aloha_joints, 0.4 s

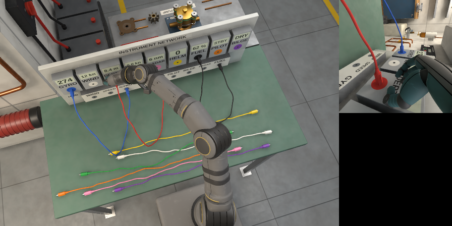R joints 15 41 43 71 12 34 -107, 643 209 218, 66 4 -75, -7 100 0, 14, tips 14 21 90, 14 58 91, 5 37 62. Torso joints 579. Base. Camera 71 149 1181, 35 -10 -93, -29 -96 -1
[0.261, 0.717, 0.747, 1.235, 0.211, 0.599, -1.859, 0.17, 0.014, 0.021, 0.090, 0.014, 0.058, 0.091, 0.005, 0.037, 0.062, 0.579, 0.000, 0.000, 0.000]

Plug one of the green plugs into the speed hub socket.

[0.359, 0.682, 0.879, 1.331, 0.253, 0.666, -2.017, 0.27, 0.013, 0.015, 0.090, 0.013, 0.063, 0.091, 0.005, 0.037, 0.061, 0.579, 0.000, 0.000, 0.000]
